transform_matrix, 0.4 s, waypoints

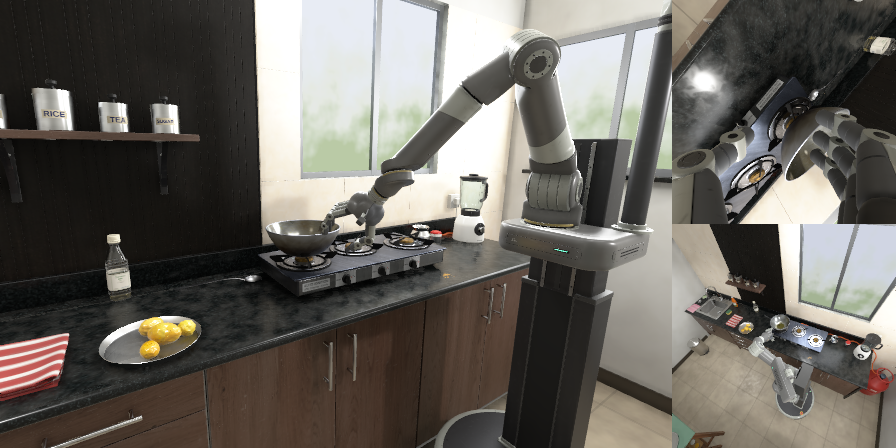R 505 -402 1072, 22 -63 -74, 61 -50 61, 79, tips 0 -52 176, 30 50 178, 0 50 178, -30 50 178. Base. Camera 1124 520 1346, -53 -82 -21, -84 54 1
matrix: 0.759 0.612 0.222 0.505 0.590 -0.503 -0.632 -0.402 -0.275 0.610 -0.743 1.072; gripper: 0.079; thumb: 0.000 -0.052 0.176; index: 0.030 0.050 0.178; middle: 0.000 0.050 0.178; ring: -0.030 0.050 0.178
base: 0.000 0.000 0.000

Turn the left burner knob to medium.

matrix: 0.383 0.896 0.225 0.503 0.802 -0.201 -0.563 -0.400 -0.459 0.396 -0.795 1.028; gripper: 0.080; thumb: 0.000 -0.053 0.176
